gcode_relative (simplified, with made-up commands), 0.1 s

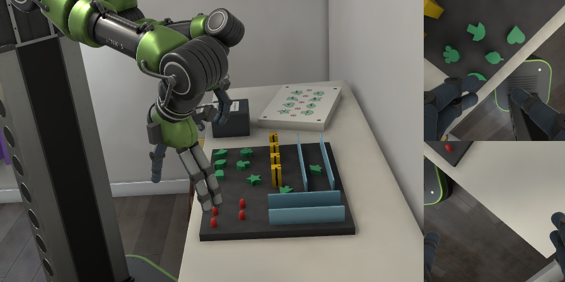R 665 -123 215, 0 0 -100, 100 0 0, 126, tips 0 -75 146, 12 74 147, -12 74 147. L 364 212 141, 0 0 -100, -16 -99 0, 37, tips 0 28 145, 12 -26 147, -12 -26 147. Base. Camera 1289 -576 656, -69 59 -42, 68 73 -11

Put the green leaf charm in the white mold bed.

T2 G91 G1 X0.0 Y0.0 Z0.0 A0.0 B0.0 C0.0 S37.7
M100 (base) -1.7 7.2 -1.4
